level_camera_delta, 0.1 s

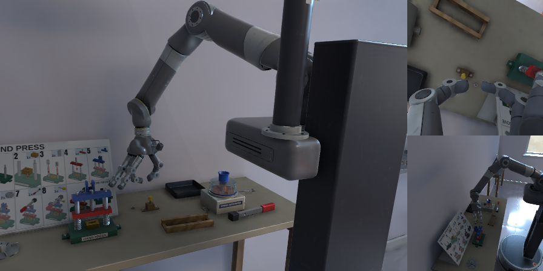R -200 427 1145, 8 99 -11, -67 -3 -74, 23, tips 0 -24 158, 30 125 157, 0 22 160, -30 123 159. Base. Camera 558, 1 20 98, 100 -5 0

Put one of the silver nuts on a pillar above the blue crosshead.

R492510508502483502501t500500500i500500500m500500500r500502498 B500500500
